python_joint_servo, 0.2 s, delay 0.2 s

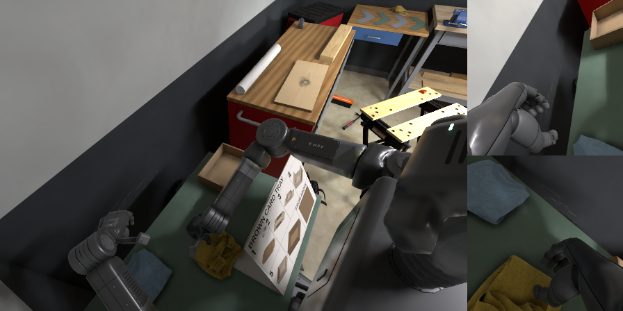R joints 79 5 -115 88 49 -63 94, 425 58 856, -19 -3 -98, 97 13 -19, 39, tips 15 21 124, 21 74 125, 4 75 125, -13 72 122, -27 74 109. L joints 39 19 -12 84 43 -79 -30, 588 206 989, 14 0 -99, -75 66 -11, 39, tips 15 -20 124, 21 -74 126, 4 -74 125, -12 -75 122, -27 -77 109. Torso joints 395. Base. Camera 135 215 1689, 41 -50 -76, -80 -60 -2
right.servo_j([1.380, 0.093, -2.014, 1.542, 0.856, -1.092, 1.644])
right.gripper.move(0.039)
right.move_thumb(0.015, 0.021, 0.124)
right.move_index(0.021, 0.074, 0.125)
right.move_middle(0.004, 0.075, 0.125)
right.move_ring(-0.013, 0.072, 0.122)
right.move_little(-0.027, 0.074, 0.109)
left.servo_j([0.674, 0.331, -0.202, 1.467, 0.744, -1.374, -0.523])
left.gripper.move(0.039)
left.move_thumb(0.015, -0.020, 0.124)
left.move_index(0.021, -0.074, 0.126)
left.move_middle(0.004, -0.074, 0.125)
left.move_ring(-0.012, -0.075, 0.122)
left.move_little(-0.027, -0.077, 0.109)
torso.move(0.395)
base.move(0.000, 0.000, 0.000)

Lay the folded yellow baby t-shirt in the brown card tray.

right.servo_j([1.366, 0.097, -2.003, 1.545, 0.907, -1.094, 1.616])
right.gripper.move(0.026)
right.move_thumb(0.015, 0.027, 0.124)
right.move_index(0.021, 0.066, 0.125)
right.move_middle(0.004, 0.066, 0.125)
right.move_ring(-0.013, 0.066, 0.122)
right.move_little(-0.027, 0.068, 0.109)
left.servo_j([0.674, 0.331, -0.202, 1.465, 0.744, -1.373, -0.524])
left.gripper.move(0.040)
left.move_index(0.021, -0.074, 0.125)
